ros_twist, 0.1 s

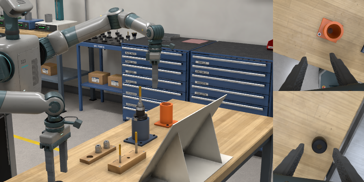R 500 -510 68, 0 0 -100, -8 -100 0, 74. L 651 302 189, 0 0 -100, 18 -98 0, 58. Camera 1177 -1826 792, -27 92 -28, 96 28 -1

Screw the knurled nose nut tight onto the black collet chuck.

right_twist: {linear: {x: -0.001, y: -0.009, z: -0.089}, angular: {x: 0.00, y: 0.00, z: 0.00}}
right_gripper: {position: 0.074}
left_twist: {linear: {x: 0.000, y: 0.000, z: 0.000}, angular: {x: 0.00, y: 0.00, z: 0.00}}
left_gripper: {position: 0.058}
